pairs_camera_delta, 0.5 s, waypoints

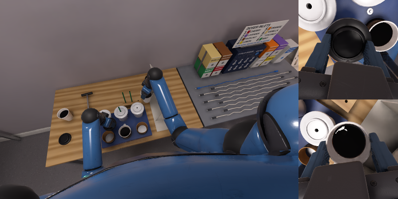R -18 -42 841, -20 35 91, 55 -73 40, 71. L -251 147 797, 6 32 95, 94 29 -16, 58. Base. Head -14 60. Camera 950, 0 -50 -87

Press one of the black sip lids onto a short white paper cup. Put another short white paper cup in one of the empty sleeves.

R: position x=+23 y=+100 z=-42 rotation rx=-0.4 ry=-2.3 rz=-4.0 grip=-2 | L: position x=+49 y=+34 z=+1 rotation rx=+1.1 ry=+10.8 rz=+17.2 grip=-6 | base forward=+0 left=+0 turn_left=+0.0
